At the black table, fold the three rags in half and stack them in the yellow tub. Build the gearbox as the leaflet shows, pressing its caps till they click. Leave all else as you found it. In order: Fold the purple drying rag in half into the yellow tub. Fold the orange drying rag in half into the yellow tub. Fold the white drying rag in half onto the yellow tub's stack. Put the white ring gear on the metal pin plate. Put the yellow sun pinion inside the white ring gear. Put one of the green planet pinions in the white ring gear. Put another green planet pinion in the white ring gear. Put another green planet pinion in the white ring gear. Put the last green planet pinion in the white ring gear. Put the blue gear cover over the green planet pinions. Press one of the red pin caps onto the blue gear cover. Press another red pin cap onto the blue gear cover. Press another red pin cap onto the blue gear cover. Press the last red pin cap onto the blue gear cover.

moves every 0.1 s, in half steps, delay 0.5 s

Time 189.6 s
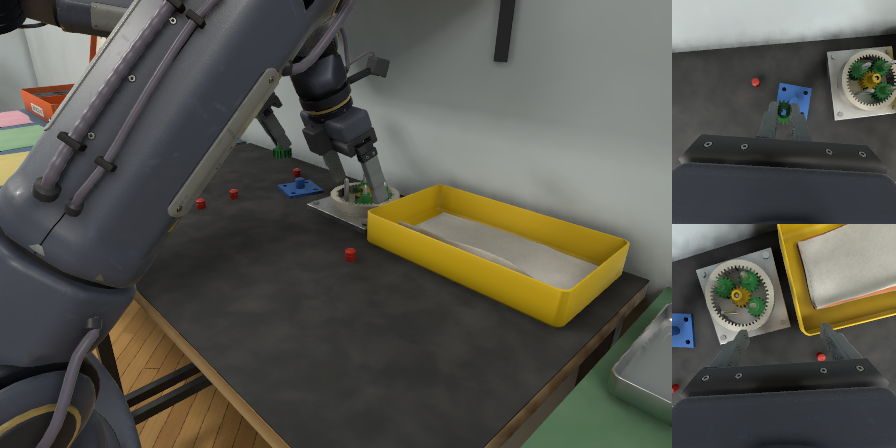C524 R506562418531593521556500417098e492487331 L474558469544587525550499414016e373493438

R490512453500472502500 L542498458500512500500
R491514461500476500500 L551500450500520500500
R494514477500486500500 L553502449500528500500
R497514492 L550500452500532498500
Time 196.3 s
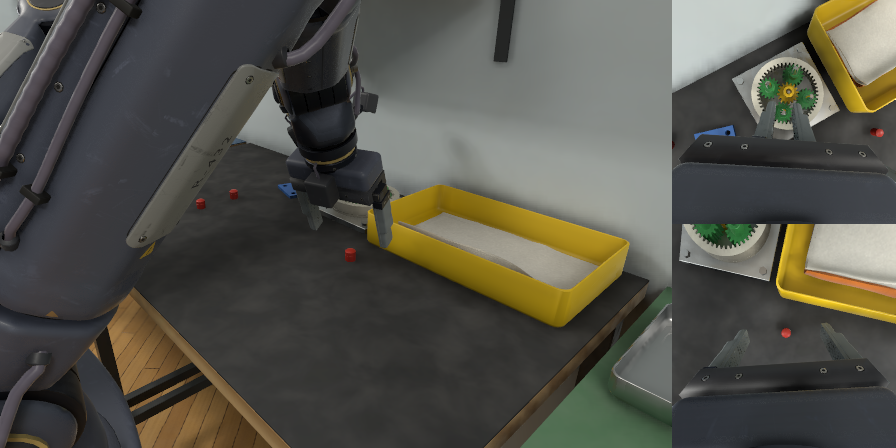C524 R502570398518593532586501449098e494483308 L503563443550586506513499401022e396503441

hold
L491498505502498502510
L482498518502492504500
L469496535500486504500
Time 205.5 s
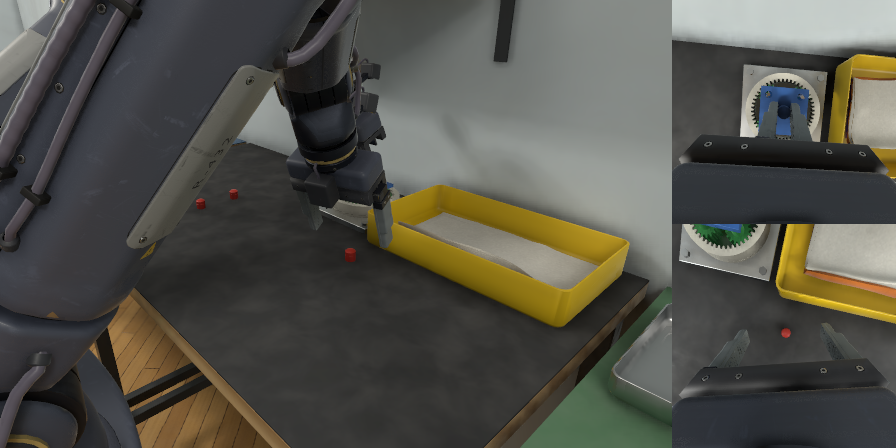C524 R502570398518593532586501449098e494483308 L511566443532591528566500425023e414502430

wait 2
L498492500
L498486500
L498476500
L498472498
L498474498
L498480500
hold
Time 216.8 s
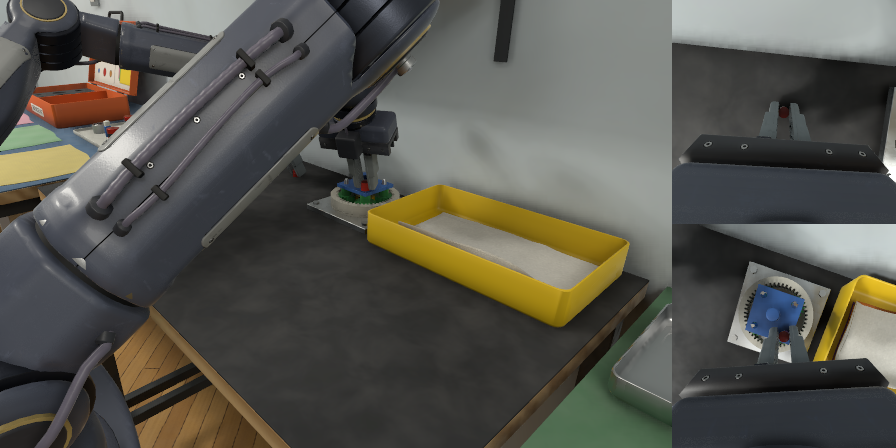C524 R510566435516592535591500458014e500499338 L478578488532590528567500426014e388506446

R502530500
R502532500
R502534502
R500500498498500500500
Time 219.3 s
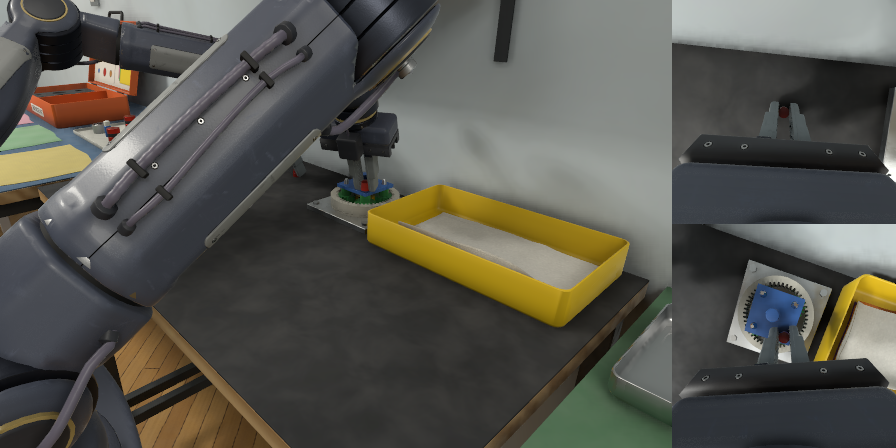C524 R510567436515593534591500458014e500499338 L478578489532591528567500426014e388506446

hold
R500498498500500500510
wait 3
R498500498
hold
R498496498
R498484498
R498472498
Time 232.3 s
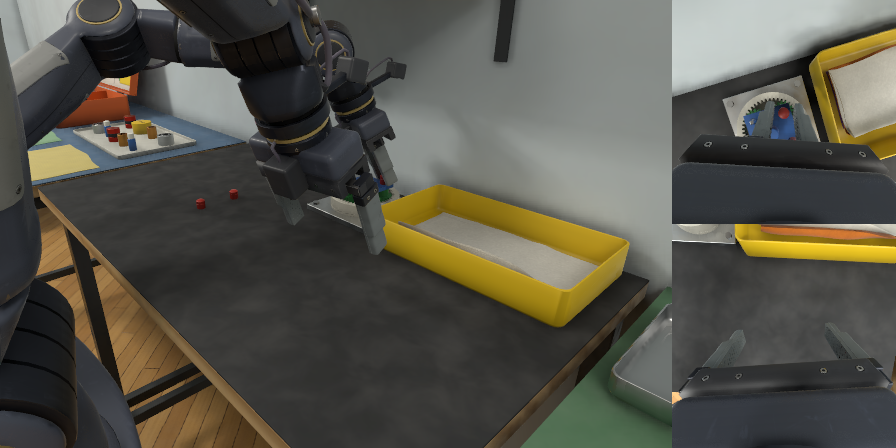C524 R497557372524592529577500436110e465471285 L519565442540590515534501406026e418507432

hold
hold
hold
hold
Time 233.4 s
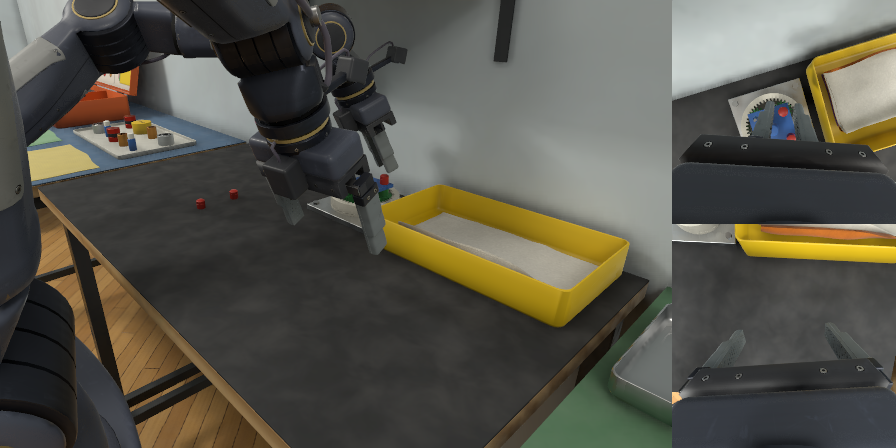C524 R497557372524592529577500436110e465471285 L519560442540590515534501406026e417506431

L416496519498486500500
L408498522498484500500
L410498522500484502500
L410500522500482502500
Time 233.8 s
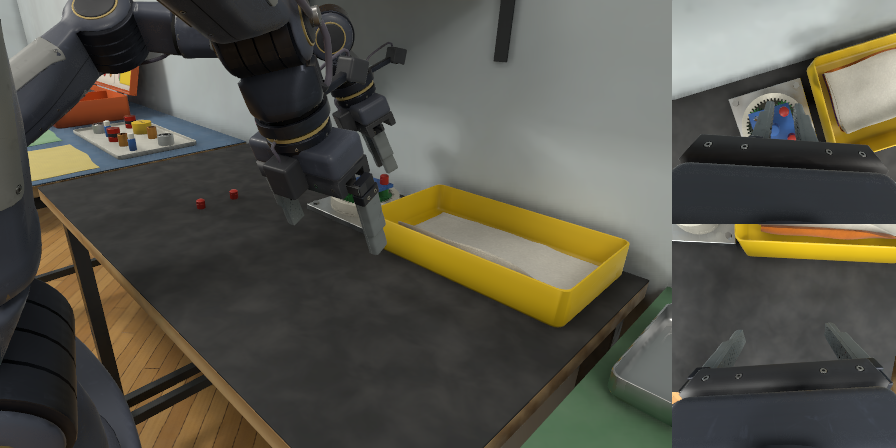C524 R497557372524593529577500436110e465471285 L518561443540591515535501406026e416505431

L410504520500484500500
L408506520500484500500
L408508520500484502500e428474494
L410510520498484502500
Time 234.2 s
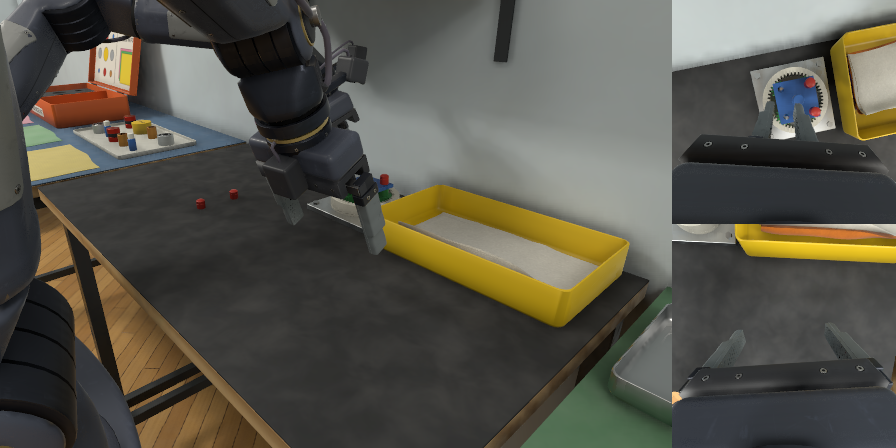C524 R497557372524593529577500436110e465471285 L502560446538590518544500410026e402497434

L410510522498484500500
L408510520500484500500
L410514520500484500500
L418524519500486502500
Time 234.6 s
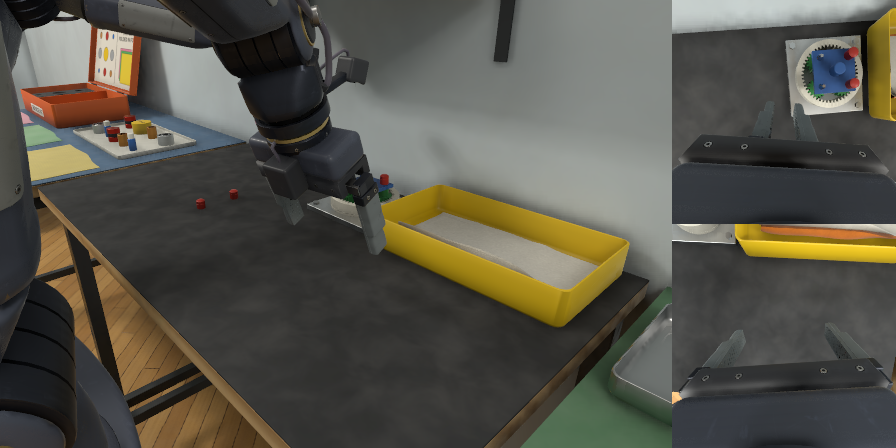C524 R497557372524593529577500436110e465471285 L483561451536590523554500416026e386490433

L426536515500486502500
L455540508
L484536503
L498524500
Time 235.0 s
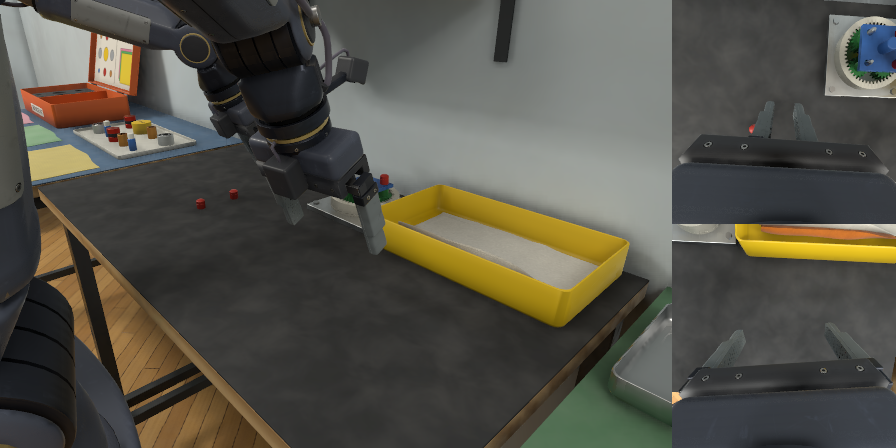C524 R497557372524593529577500436110e465471285 L465563455533591527564500423026e372484429

hold
hold
hold
hold
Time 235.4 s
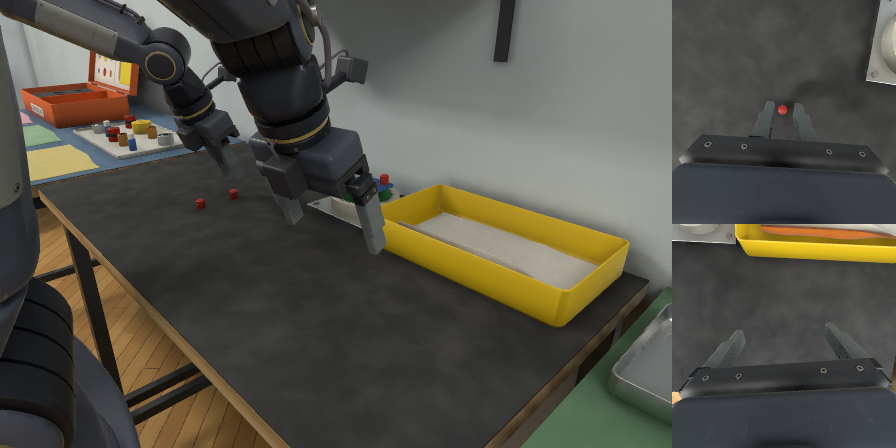C524 R497557372524592529577500436110e466471285 L450571458530591529570500429026e365482425

hold
L500498498
hold
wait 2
L500500500
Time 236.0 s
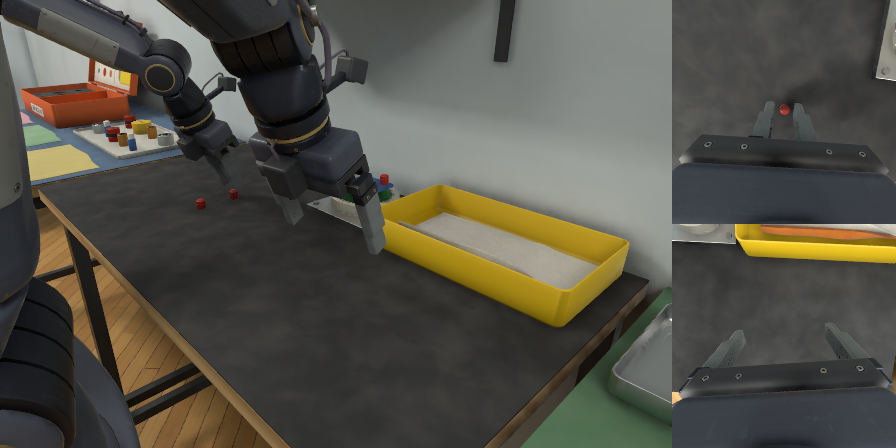C524 R497557372524592529577500436110e466471285 L450573458530591529570500429026e366482426

L500506500
L500510500
L500510498
L500510498
L500510498
L500510500500498498500
L500510500
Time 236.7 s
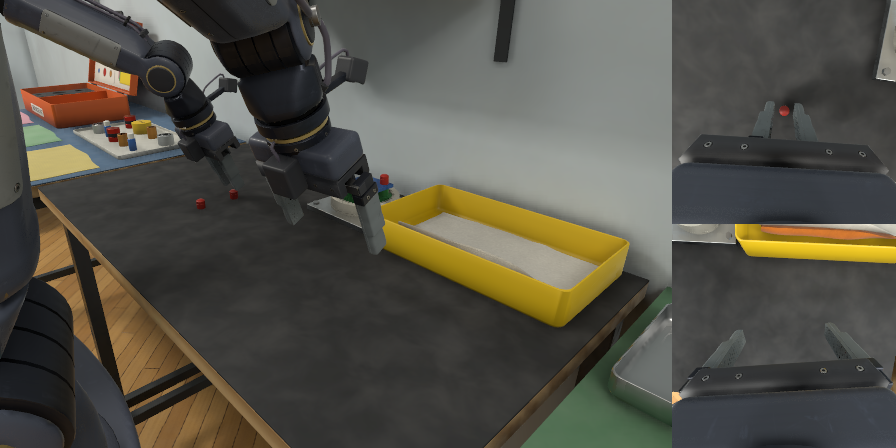C524 R497557372524592529577500436110e466471285 L451574458530591529570500429026e366483427

hold
L498502498
L498500498
hold
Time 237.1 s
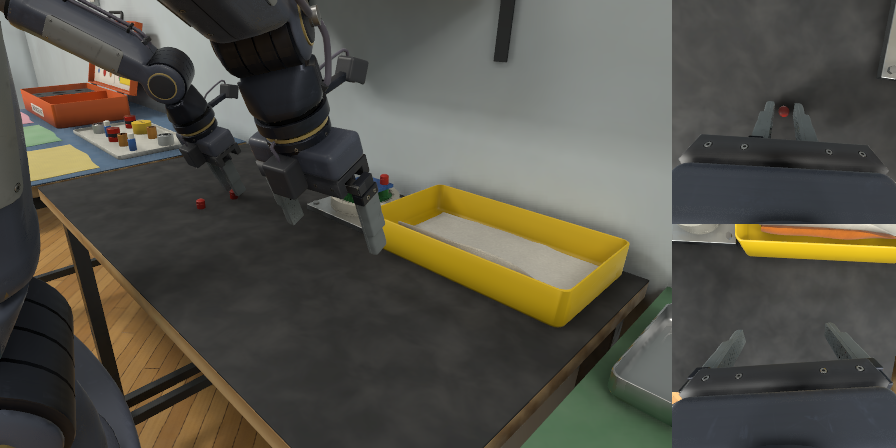C524 R497557372524592529577500436110e466471285 L451576458530591529570500429026e367483427

hold
L500500500502500500474
hold
L498498498500500500500
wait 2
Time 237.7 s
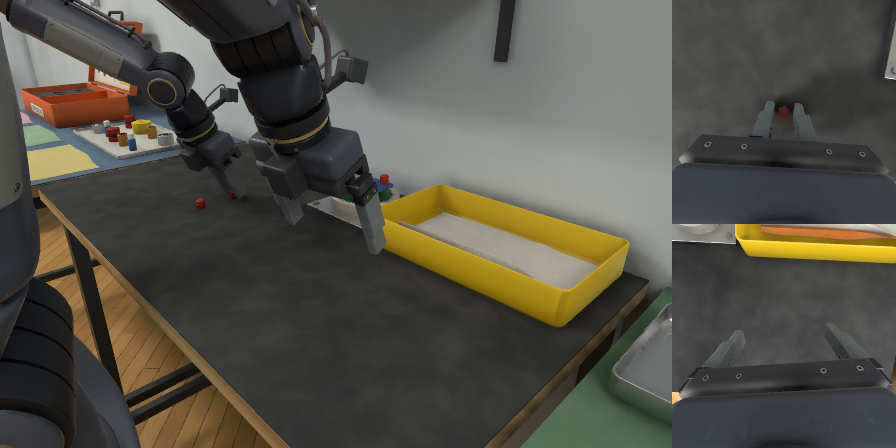C524 R497557372524592529577500436110e466471285 L451578458530591530571500429026e368484428

hold
hold
hold
L502480498
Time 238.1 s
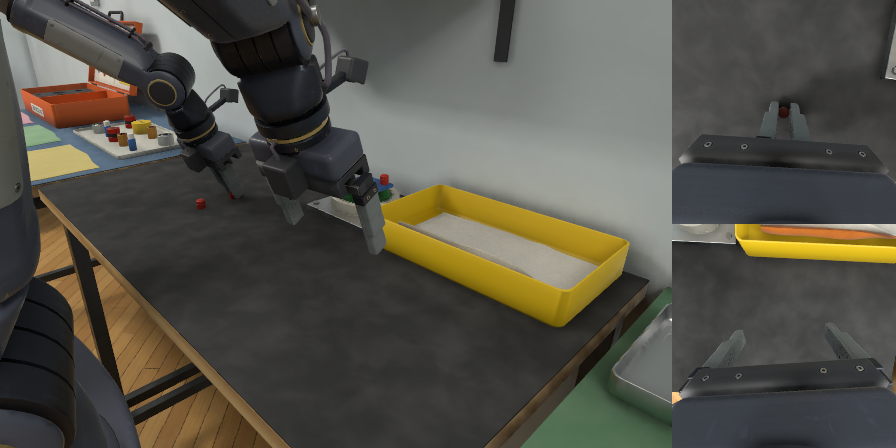C524 R497557372524592529577500436110e466471285 L451578458530590530571500429014e368484428

L506458499
L516440497500498500500
L531432495500496500500
L553446491500496500500
L571466488500496500500
L581482489500494500500
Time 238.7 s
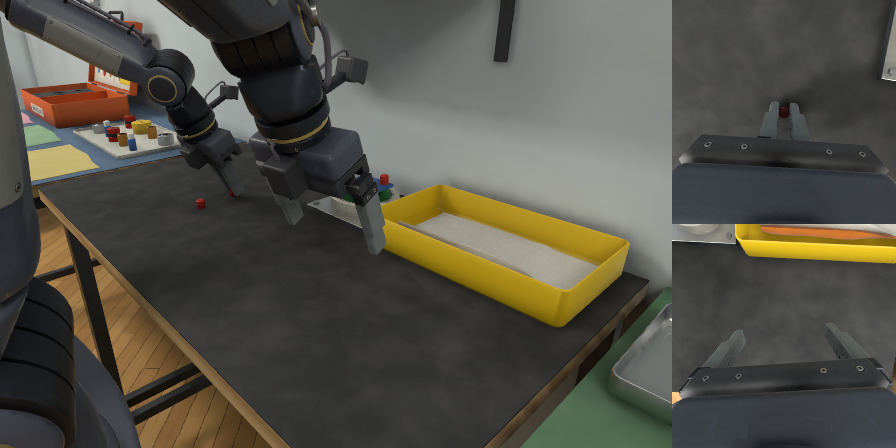C524 R497557372524593529577500436110e466471285 L451575458530591530571500429014e367483427

L583486489502494500500
L585486488502494500500
L583488487
L585490488500496498500
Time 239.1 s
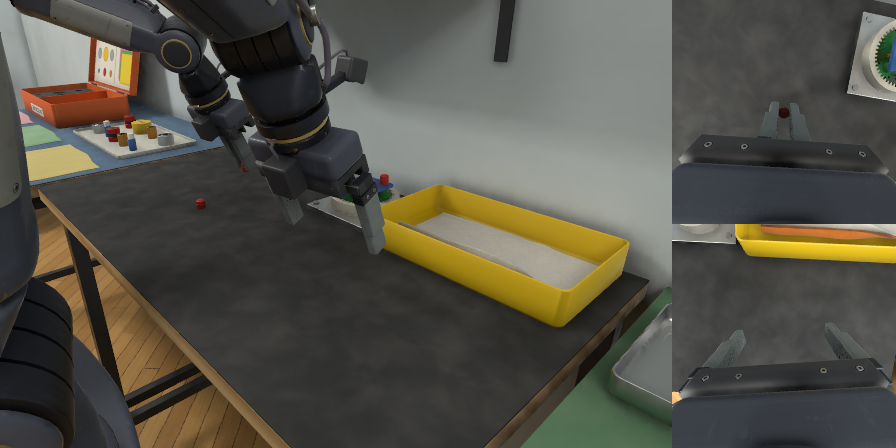C524 R497557372524592529577500436110e466471285 L460564457529591530572500431014e369482426

L583494487500494498500
L585496488500494498500
L583498487500496498500
L583498487500496498500e581542489
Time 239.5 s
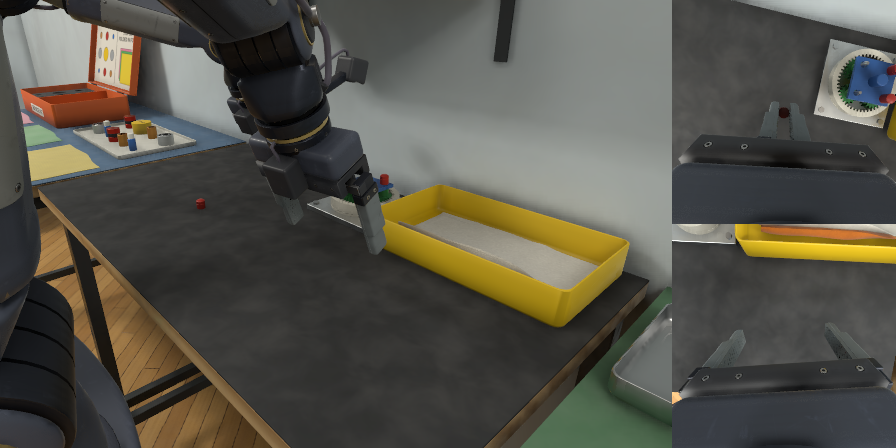C524 R497557372524592529577500436110e465471285 L477561455527591532575501434014e384487430

L579500487502494500500e580546485
L561506489e566538484
L539508493
L516504499
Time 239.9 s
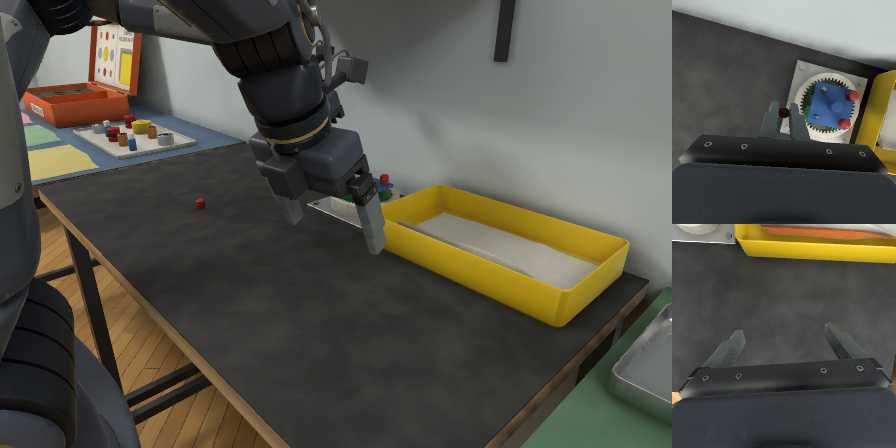C524 R497557372524592529577500436110e465471285 L495560453527591532578500437014e400493430

hold
hold
L496500500
hold
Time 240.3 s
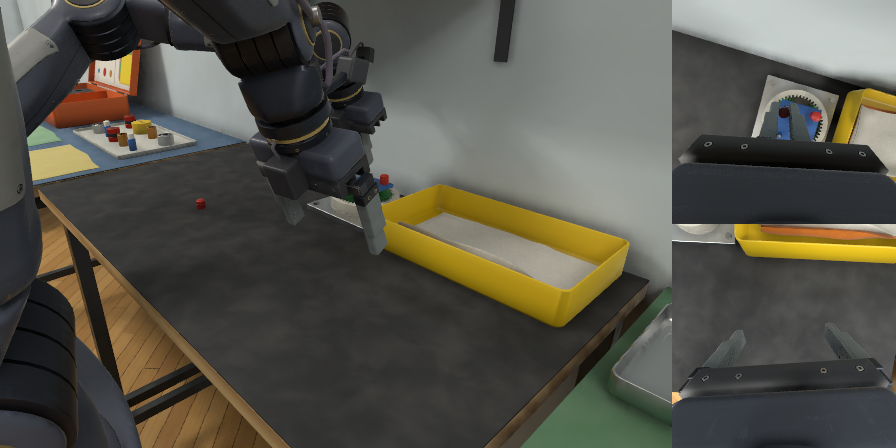C524 R497557372524592529577500436110e465471285 L511562451525591534579501439014e418502427

L496500500
L496502500498498498500
L496504500
L496504500
L498502500
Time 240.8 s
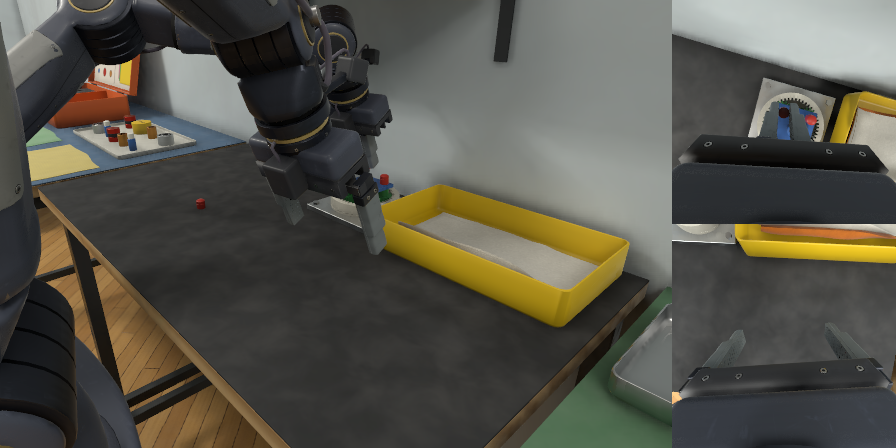C524 R497557372524592529577500436110e465471285 L512562451526591534579500439014e418502427

L498504500
L498504500
L498506500
L498504500
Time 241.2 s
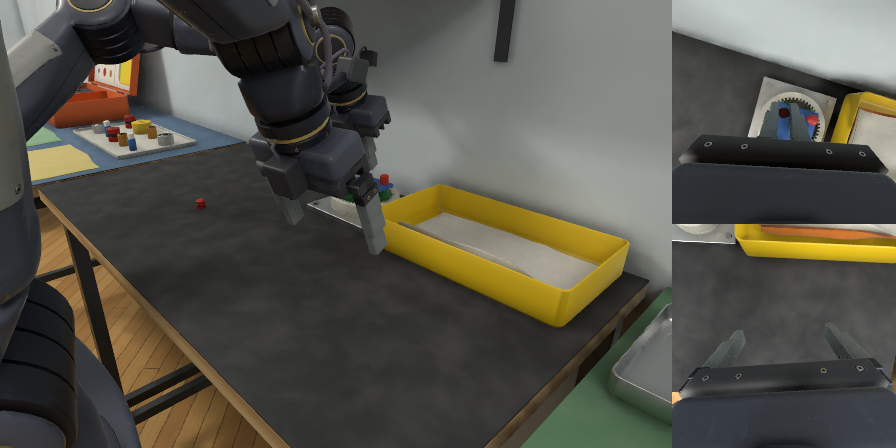C524 R497557372524592529577500436110e465471285 L511563451526591533580499440014e418502427

L498504500
L498504500
L498504500
hold
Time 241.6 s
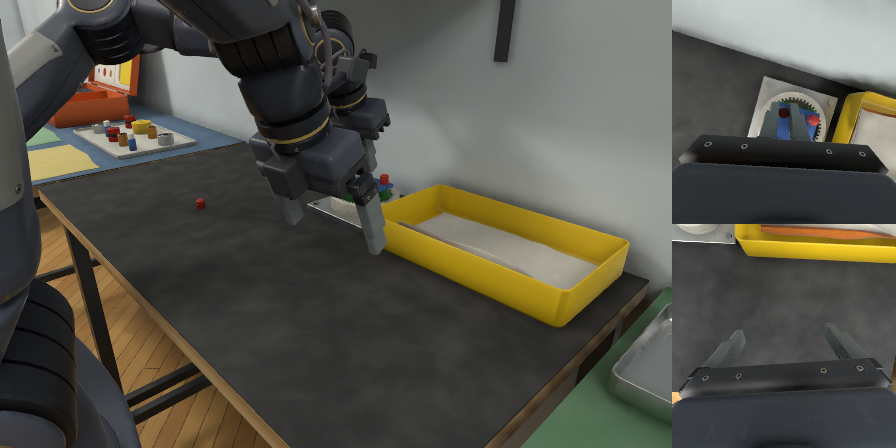C524 R497557372524592529577500436110e465471285 L511564451526591533580499440014e418503428

hold
hold
hold
L496498500
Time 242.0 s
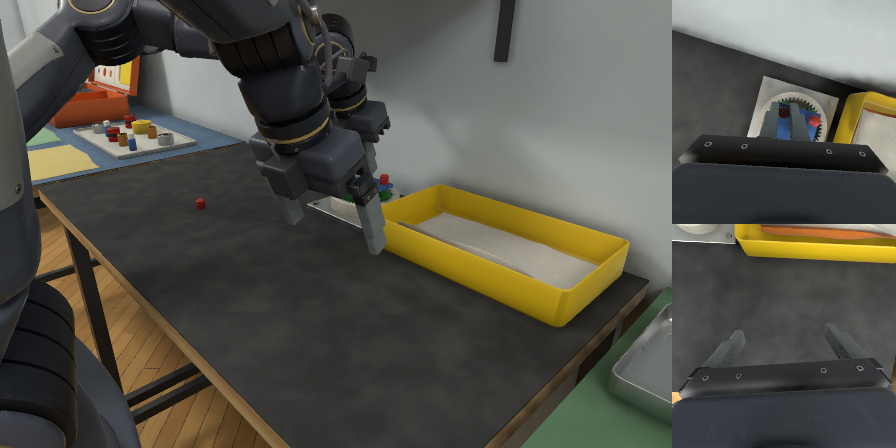C524 R497557372524592529577500436110e465471285 L511565451526591533580499440014e418503428

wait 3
L496500500
L496504500
hold
L496506502
L498508502
L498510502
L498512502
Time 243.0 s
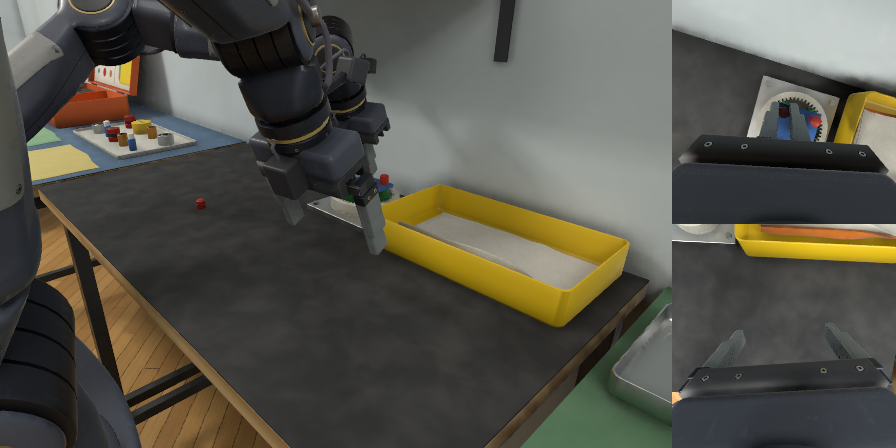C524 R497557372524592529577500436110e465471285 L511565451526590533580499440014e418503428

L498514502
L496514502
L496518502
L496520502
L496522502
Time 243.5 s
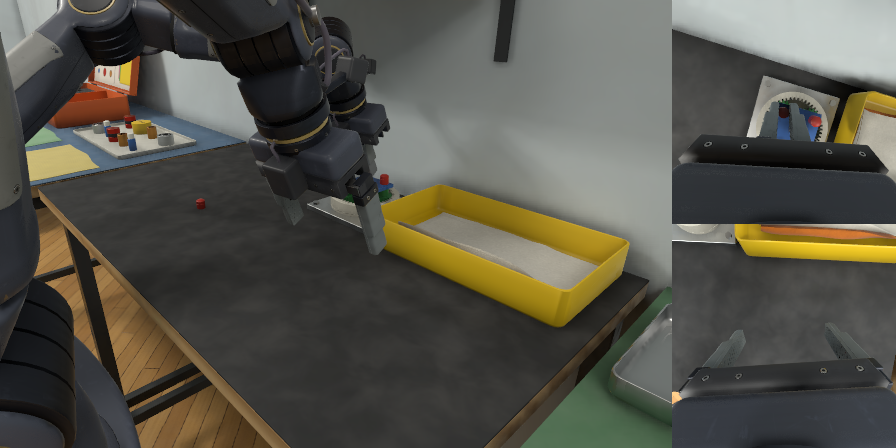C524 R497557371524592529577500436110e465471285 L511566451527590533580499440014e418503428

L496524502
L496526504
L498528504
L498530504
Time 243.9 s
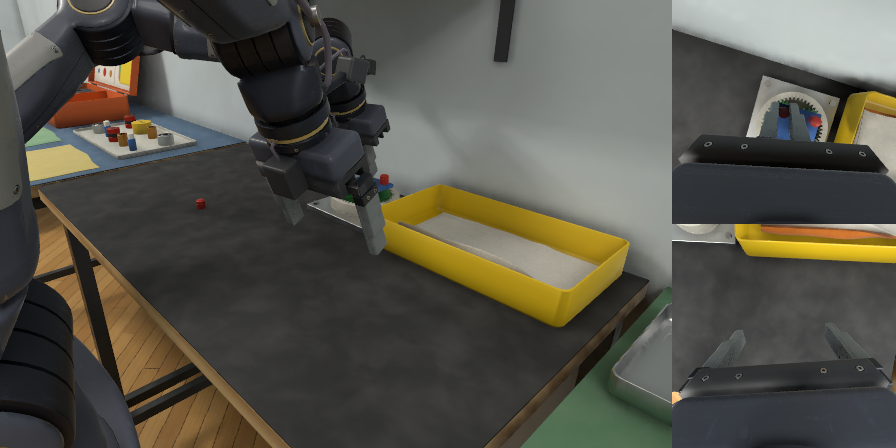C524 R497557371524592529577500436110e466471285 L511566451527590534580499440014e418503428

L498532504
L498532504
L496532504
L496534504
hold
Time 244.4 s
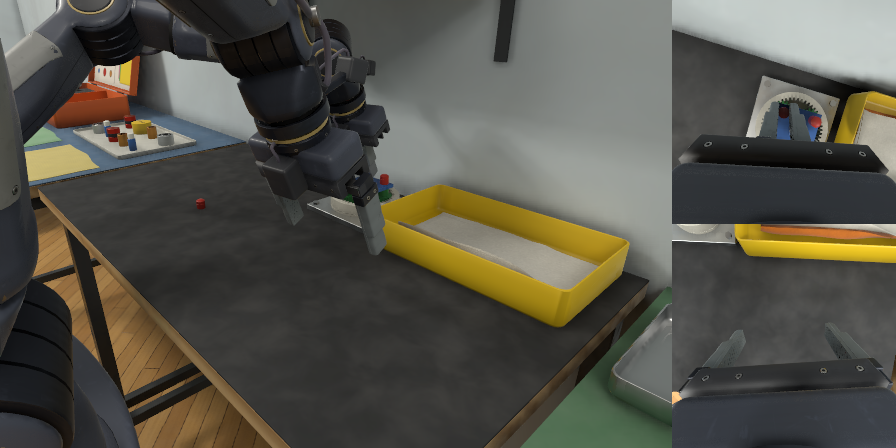C524 R497557371524592529577500436110e466471285 L511566451527590534580498440014e418503428

L500500502500500500500
L498500502500500502500
hold
L498500502500500500500
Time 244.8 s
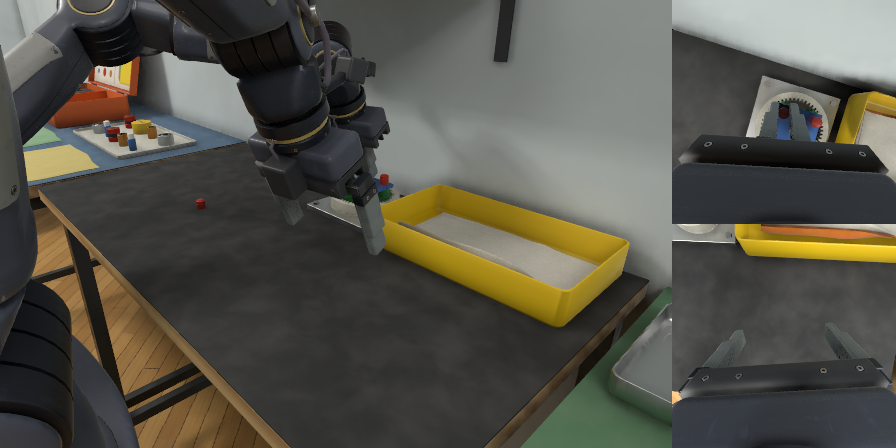C524 R497557371524592529577500436110e466471285 L511567451528590534580499440014e418503428

hold
hold
L496500502500500502500
L494498501
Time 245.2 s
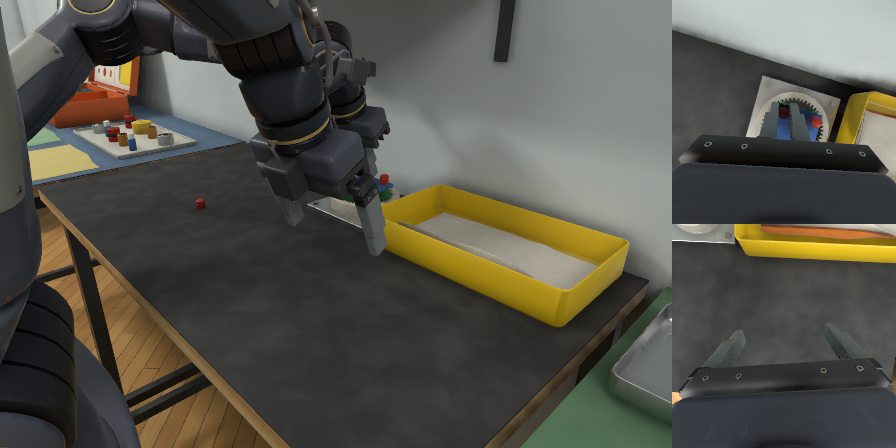C524 R497558372524593529577500436110e466471285 L511567451527590534580499440014e418503428

L496496502
L496494502
hold
hold
hold
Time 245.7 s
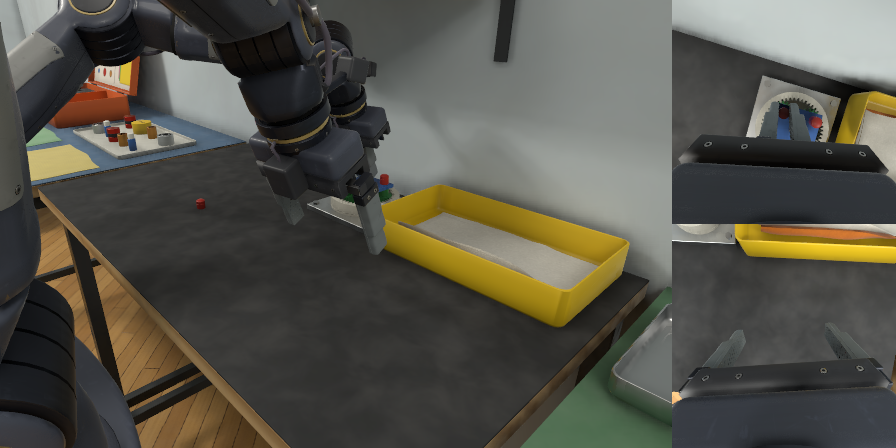C524 R497557372524592529577500436110e465471285 L511567451527590534580499440014e418503428

hold
hold
L498498500
hold
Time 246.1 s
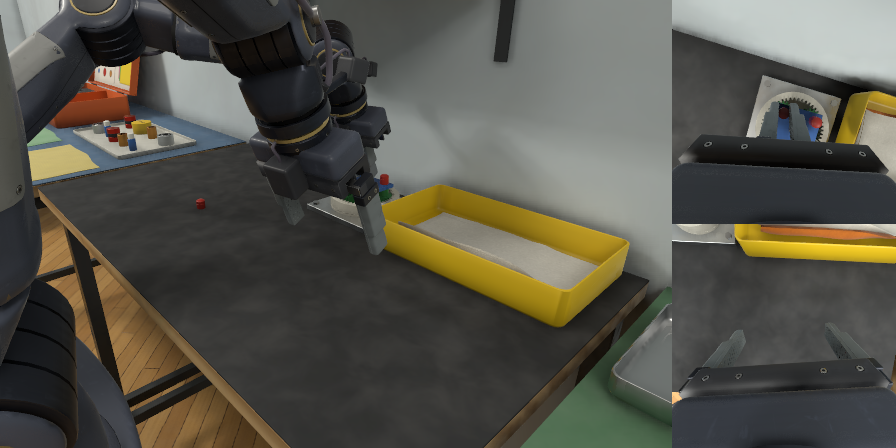C524 R497557372524592529577500436110e465471285 L511567451526590534580499440014e418503428

hold
hold
hold
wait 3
L498498500500500500512
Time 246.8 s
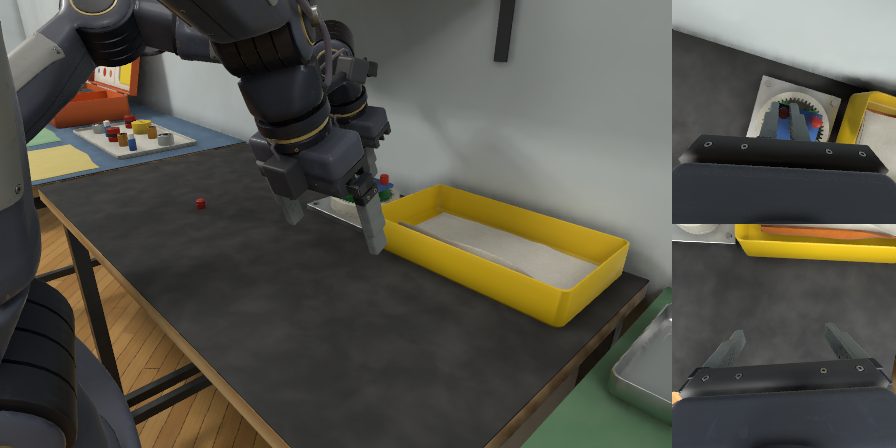C524 R497557372524592529577500436110e465471285 L511567451526590534580500440014e418503428

hold
hold
hold
hold
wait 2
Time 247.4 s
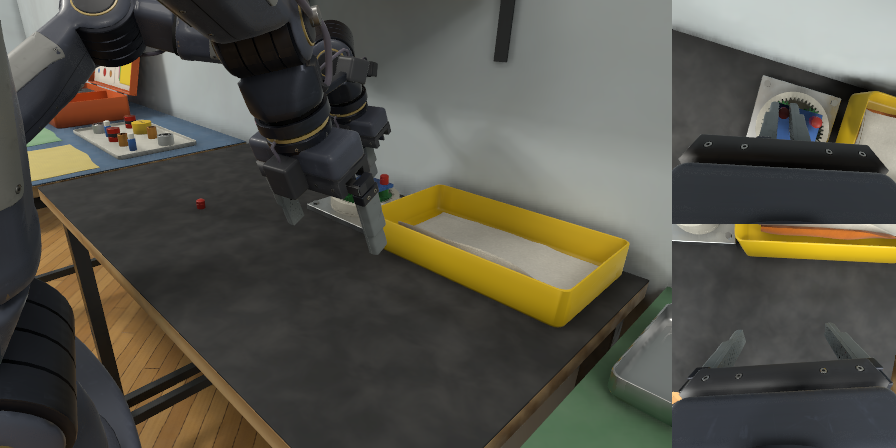C524 R497557372524592529577500436110e465471285 L511567451526590534580500440014e418503428

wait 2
L496490500
L496480500
L496472500
L498474500
L498478500
L498484498
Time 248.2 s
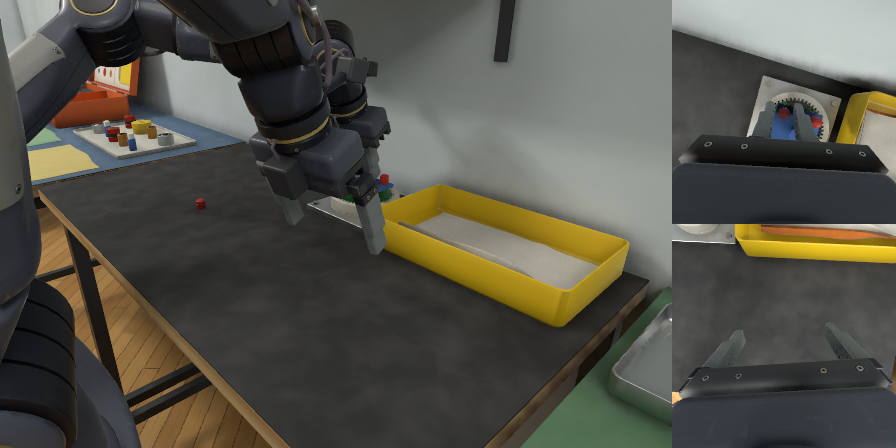C524 R497557372524592529577500436110e465471285 L511567451526590534580500440026e418503428

hold
hold
hold
L480498500500502500500
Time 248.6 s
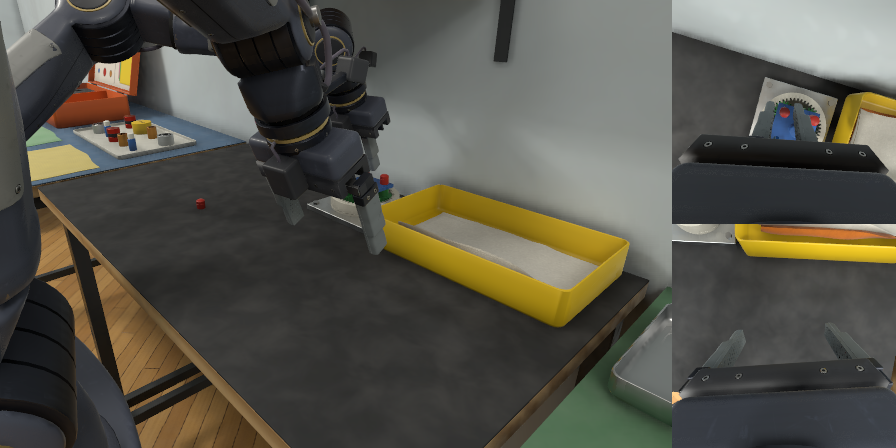C524 R497557372524592529577500436110e465471285 L511562452526590534580500440026e418502427

L458498496
L436496494498504500500
L422498493498506500500
L414498494500506500500
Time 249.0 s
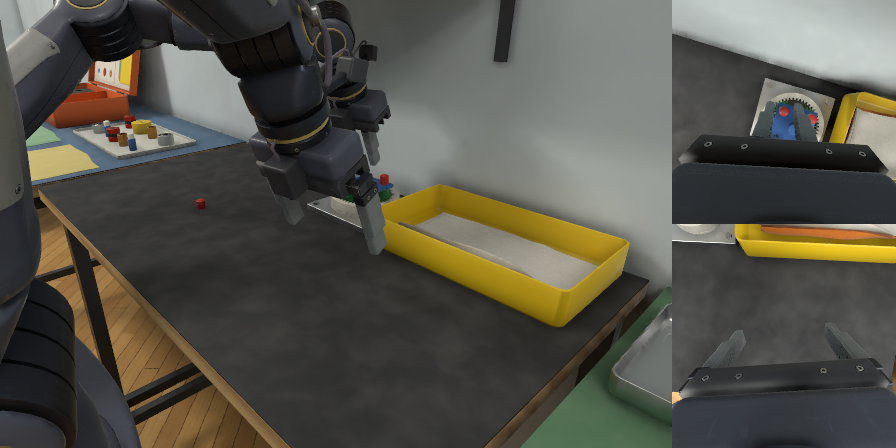C524 R497557372524592529577500436110e465471285 L511560451526590534580500440026e418501427

L412500492500506500500
L416500492498506502500
L416502494498506502500
L416506494
